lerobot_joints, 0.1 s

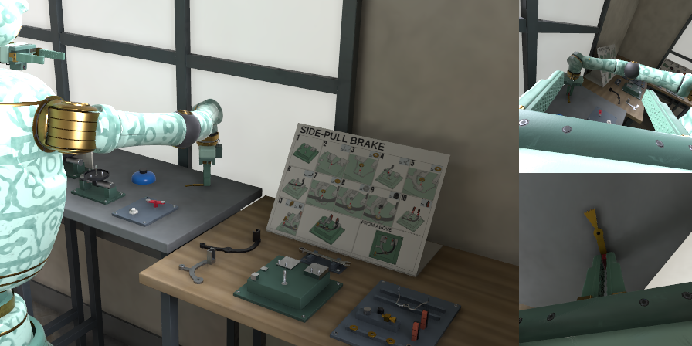R joints 83 24 -82 44 -130 98 -128, 638 -268 856, 0 1 -100, 88 47 1, 6. L joints 56 52 -24 120 -75 57 -39, 452 118 1223, 20 -98 -7, -97 -20 12, 110. Torso joints 306. Base. Camera -1049 -1130 1647, 86 35 -37, 39 -92 2
{"right_j1.pos": 83.3, "right_j2.pos": 23.8, "right_j3.pos": -81.6, "right_j4.pos": 44.0, "right_j5.pos": -130.3, "right_j6.pos": 97.7, "right_j7.pos": -127.9, "right_grip.pos": 5, "left_j1.pos": 55.7, "left_j2.pos": 52.1, "left_j3.pos": -23.7, "left_j4.pos": 120.0, "left_j5.pos": -75.4, "left_j6.pos": 57.4, "left_j7.pos": -39.1, "left_grip.pos": 100, "t1.pos": 306.0, "forward.pos": 0.0, "left.pos": 0.0, "turn_left.pos": 0.0}

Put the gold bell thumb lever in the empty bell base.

{"right_j1.pos": 84.0, "right_j2.pos": 24.1, "right_j3.pos": -81.8, "right_j4.pos": 44.5, "right_j5.pos": -130.3, "right_j6.pos": 98.4, "right_j7.pos": -127.9, "right_grip.pos": 0, "left_j1.pos": 55.7, "left_j2.pos": 52.1, "left_j3.pos": -23.7, "left_j4.pos": 120.0, "left_j5.pos": -75.4, "left_j6.pos": 57.4, "left_j7.pos": -39.1, "left_grip.pos": 100, "t1.pos": 306.0, "forward.pos": 0.0, "left.pos": -0.2, "turn_left.pos": 0.0}
